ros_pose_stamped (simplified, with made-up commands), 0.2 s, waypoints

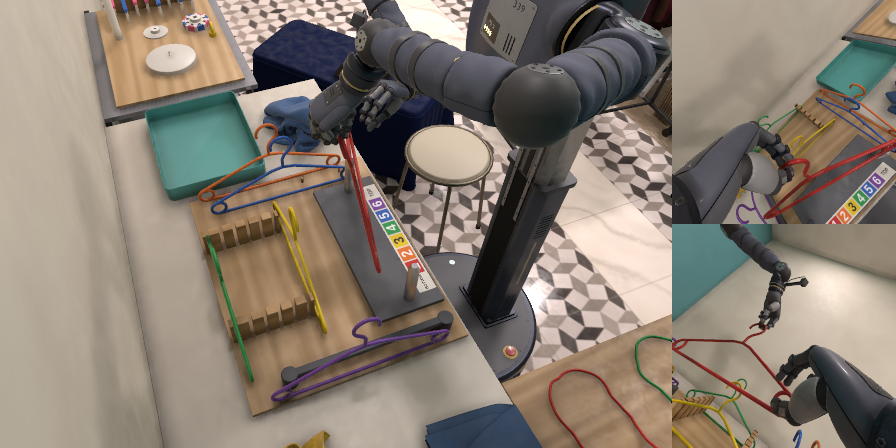R 316 -146 285, 81 38 -45, 41 19 89, 24, tips 15 27 125, 24 66 126, 6 66 125, -10 40 66, -21 39 60. L 458 20 426, -26 -5 -96, -94 25 24, 3, tips 15 -39 123, 23 -57 125, 6 -57 125, -10 -42 56, -22 -42 51. Base. Camera 752 750 1111, -23 -59 -77, -93 37 0
right_pose: {position: {x: 0.3162, y: -0.1455, z: 0.2849}, orientation: {x: 0.458, y: 0.717, z: 0.444, w: 0.282}}
right_gripper: {position: 0.0239}
right_thumb: {thumb_x: 0.0152, thumb_y: 0.0275, thumb_z: 0.1245}
right_index: {index_x: 0.0236, index_y: 0.0663, index_z: 0.1256}
right_middle: {middle_x: 0.0065, middle_y: 0.0664, middle_z: 0.1255}
right_ring: {ring_x: -0.0096, ring_y: 0.0398, ring_z: 0.0661}
right_little: {little_x: -0.0215, little_y: 0.0391, little_z: 0.0596}
left_pose: {position: {x: 0.4582, y: 0.0198, z: 0.4262}, orientation: {x: 0.611, y: -0.781, z: -0.059, w: 0.118}}
left_gripper: {position: 0.0033}
left_thumb: {thumb_x: 0.0148, thumb_y: -0.0386, thumb_z: 0.1234}
left_index: {index_x: 0.0231, index_y: -0.0569, index_z: 0.1249}
left_middle: {middle_x: 0.0058, middle_y: -0.0569, middle_z: 0.1248}
left_ring: {ring_x: -0.0100, ring_y: -0.0420, ring_z: 0.0562}
left_little: {little_x: -0.0218, little_y: -0.0416, little_z: 0.0513}
base: {forward: 0.0000, left: 0.0000, turn_left: 0.000}

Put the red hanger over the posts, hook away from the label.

right_pose: {position: {x: 0.3164, y: -0.1454, z: 0.2853}, orientation: {x: 0.460, y: 0.716, z: 0.444, w: 0.282}}
right_gripper: {position: 0.0234}
right_thumb: {thumb_x: 0.0153, thumb_y: 0.0279, thumb_z: 0.1242}
right_index: {index_x: 0.0237, index_y: 0.0654, index_z: 0.1255}
right_middle: {middle_x: 0.0065, middle_y: 0.0663, middle_z: 0.1256}
right_ring: {ring_x: -0.0097, ring_y: 0.0397, ring_z: 0.0660}
right_little: {little_x: -0.0214, little_y: 0.0391, little_z: 0.0599}
left_pose: {position: {x: 0.4549, y: -0.0063, z: 0.4309}, orientation: {x: 0.670, y: -0.727, z: -0.071, w: 0.130}}
left_gripper: {position: 0.0000}
left_thumb: {thumb_x: 0.0170, thumb_y: -0.0525, thumb_z: 0.1181}
left_index: {index_x: 0.0219, index_y: -0.0497, index_z: 0.1224}
left_middle: {middle_x: 0.0060, middle_y: -0.0508, middle_z: 0.1212}
left_ring: {ring_x: -0.0095, ring_y: -0.0408, ring_z: 0.0574}
left_little: {little_x: -0.0211, little_y: -0.0407, little_z: 0.0519}
base: {forward: 0.0003, left: 0.0000, turn_left: 0.000}
